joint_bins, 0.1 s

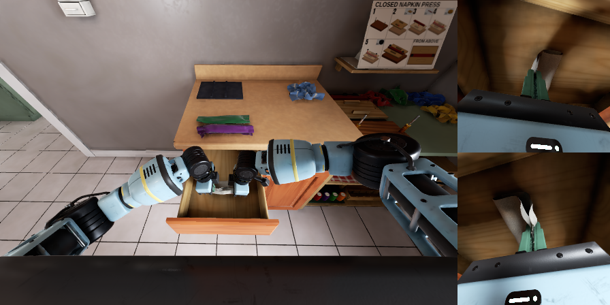R joints 97 18 -110 91 73 -58 -11, 465 -30 784, 9 14 -99, -100 -1 -9, 4. L joints 64 23 -63 98 48 -89 -32, 463 68 806, 10 -14 -98, 99 -5 10, 3. Torso joints 460. Base. Head 0 49. Camera 158 0 1375, 66 0 -75, 0 -100 0

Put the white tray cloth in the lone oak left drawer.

127 128 127 130 122 129 132 14 127 129 127 130 124 130 129 0 128 128 128 128 128 128
